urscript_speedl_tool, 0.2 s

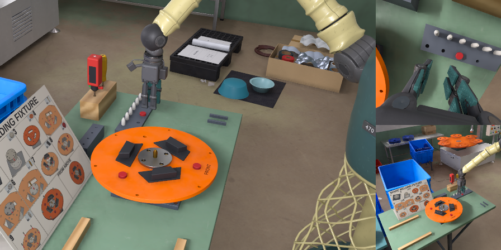R -59 800 1492, 0 100 -2, 22 1 98, 38. Base. Camera 911, 4 51 86, 100 -9 0

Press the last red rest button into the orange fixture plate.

speedl(in_tool([0.117, 0.159, 0.068, 0.00, 0.00, 0.00]), a=5)
rq_move(168)
set_base([0.000, 0.000, 0.00])
